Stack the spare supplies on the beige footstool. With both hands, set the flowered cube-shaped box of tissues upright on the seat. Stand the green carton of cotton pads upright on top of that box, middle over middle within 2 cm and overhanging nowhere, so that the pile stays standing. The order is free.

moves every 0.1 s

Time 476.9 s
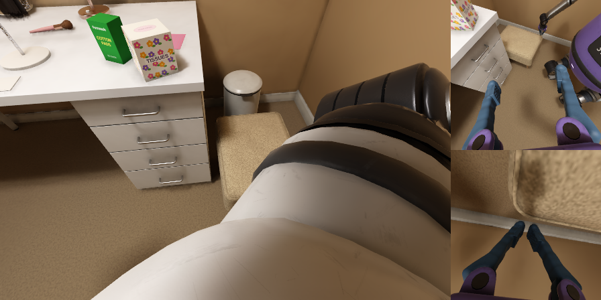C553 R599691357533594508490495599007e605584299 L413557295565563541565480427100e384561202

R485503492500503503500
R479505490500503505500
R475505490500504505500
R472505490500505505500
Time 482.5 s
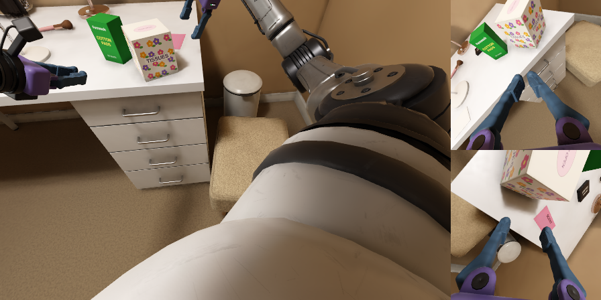C553 R474562421450583524452450573056e551563363 L420564356520555581588525460007e399557235

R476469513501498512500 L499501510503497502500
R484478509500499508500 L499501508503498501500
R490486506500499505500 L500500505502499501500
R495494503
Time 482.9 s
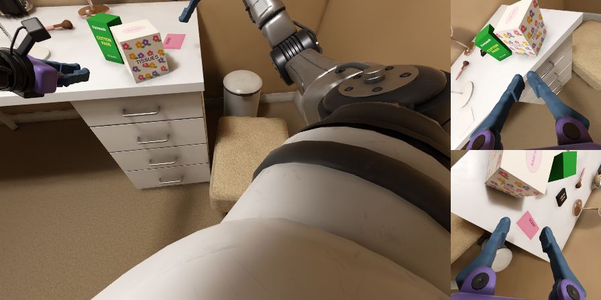C553 R467553424441577522456446572056e543559365 L420564359517553583589528463007e401557236

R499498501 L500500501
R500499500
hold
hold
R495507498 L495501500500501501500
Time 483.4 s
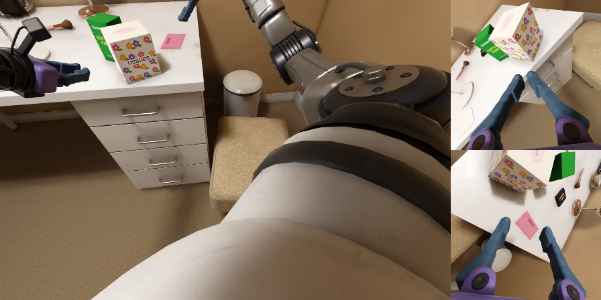C553 R467553424441577523456445571056e543559365 L420564359517553583589528463007e401557237

R490514496501500501500 L490501501500502502500
R484520494 L485502501501503502500
R482523493 L484502501501505503500
R480524493500499500500 L481503502501505503500
